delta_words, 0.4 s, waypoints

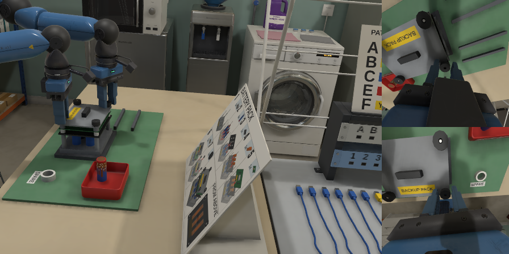R -337 482 1016, 0 100 0, 6 0 -100, 31. L -233 482 1149, 0 100 0, 56 0 83, 31. Base. Camera 1414, 3 43 90, 100 -7 0

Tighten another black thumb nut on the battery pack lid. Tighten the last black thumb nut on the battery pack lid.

R right 0 tipaway 0 close 31 L right 0 tipaway 0 close 31 B500500500
